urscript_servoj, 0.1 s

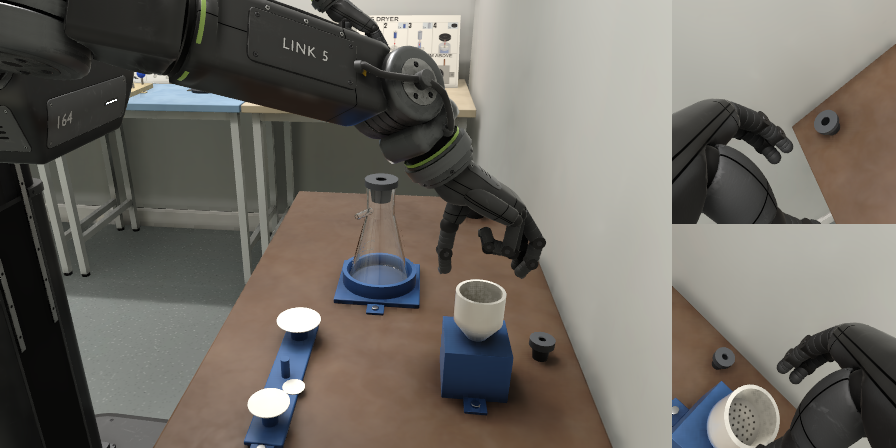R joints 105 35 -121 80 79 -42 47, 663 -193 150, 0 0 -100, 99 13 0, 63, tips 13 2 105, 20 77 106, 5 77 105, -9 34 56, -18 33 50. L joints 127 76 -112 126 74 -74 57, 470 298 272, 0 0 -100, -100 -9 0, 54, tips 13 -6 104, 20 -73 105, 6 -72 105, -8 -34 55, -18 -33 50. Torso joints 681. Camera 602 -724 425, -16 90 -41, 99 17 -1
servoj([1.8352, 0.6184, -2.1156, 1.3944, 1.3728, -0.7244, 0.8257]) # right
rq_move(57) # right
set_thumb([0.013, 0.002, 0.105]) # right
set_index([0.020, 0.077, 0.106]) # right
set_middle([0.005, 0.077, 0.105]) # right
set_ring([-0.009, 0.034, 0.056]) # right
set_little([-0.018, 0.033, 0.050]) # right
servoj([2.2096, 1.3233, -1.9567, 2.1930, 1.3001, -1.2979, 0.9882]) # left
rq_move(85) # left
set_thumb([0.013, -0.006, 0.104]) # left
set_index([0.020, -0.073, 0.105]) # left
set_middle([0.006, -0.072, 0.105]) # left
set_ring([-0.008, -0.034, 0.055]) # left
set_little([-0.018, -0.033, 0.050]) # left
set_torso([0.681])

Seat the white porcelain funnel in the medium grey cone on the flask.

servoj([1.8263, 0.6149, -2.1173, 1.3888, 1.3669, -0.7174, 0.8294]) # right
set_index([0.020, 0.077, 0.105]) # right
set_little([-0.017, 0.032, 0.050]) # right
set_ring([-0.008, -0.033, 0.055]) # left
set_little([-0.017, -0.033, 0.049]) # left
